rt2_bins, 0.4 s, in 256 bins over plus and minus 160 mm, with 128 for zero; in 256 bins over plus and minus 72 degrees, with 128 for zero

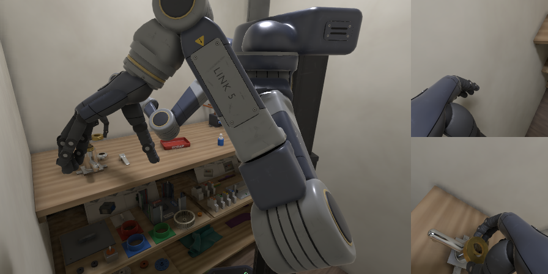R 592 -263 165, 0 0 -100, 94 34 0, 40, tips 15 19 124, 24 74 125, 6 74 125, -10 42 56, -22 42 51. L 361 337 326, 0 0 -100, -100 0 0, 96, tips 15 12 123, 21 -106 124, 4 -106 125, -13 -107 122, -28 -104 102. Base. Camera 263 684 480, -12 -94 -33, -99 12 1

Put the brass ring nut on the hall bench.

0 80 144 63 128 127 115 191 129 136 124 128 123 126 128 124 126 128 128 128 128 128 128 128 128 128 128 128 128 0 128 128 128 128 128 128 128 128 128 128 128 128 128 128 128 128 128 128
